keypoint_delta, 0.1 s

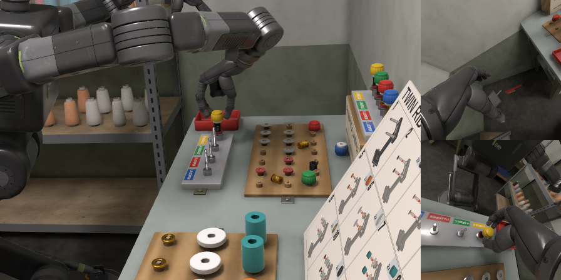R -14 424 1172, -3 100 2, -87 -4 49, 32, tips 15 23 124, 24 71 126, 6 71 125, -10 40 63, -22 40 57. L -78 312 1563, 0 100 0, -99 0 -12, 96, tips 15 12 123, 21 -106 124, 4 -106 125, -13 -107 122, -28 -104 102. Base. Camera 508, -3 39 92, 100 7 0

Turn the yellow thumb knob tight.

R500499504507500521493500466t500500500i499500500m500500500r500500501l500500501 L500500500 B500500500
